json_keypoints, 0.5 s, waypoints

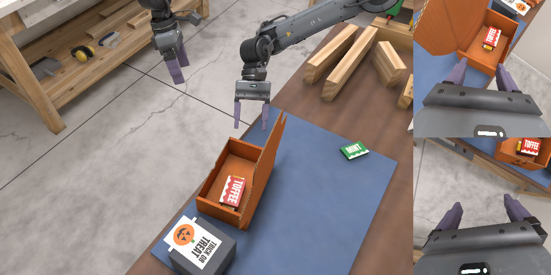R 383 65 1030, 5 31 -95, 82 53 22, 94. L 372 291 928, 67 37 -65, 49 -87 1, 65. Base. Camera 883 565 1596, -48 -41 -78, -60 80 -5
{"right": {"points": [376.9, 27.3, 1144.0, 336.2, 34.9, 1017.8, 429.9, 94.8, 1042.6]}, "left": {"points": [291.9, 246.8, 1005.9, 392.7, 254.0, 928.5, 351.6, 328.0, 928.1]}, "base": [0.0, 0.0, 0.000]}

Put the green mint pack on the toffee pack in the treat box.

{"right": {"points": [377.0, 27.5, 1144.2, 336.4, 35.1, 1017.9, 430.1, 95.0, 1042.9]}, "left": {"points": [184.4, 372.7, 975.0, 285.6, 405.7, 898.2, 206.4, 477.0, 898.3]}}
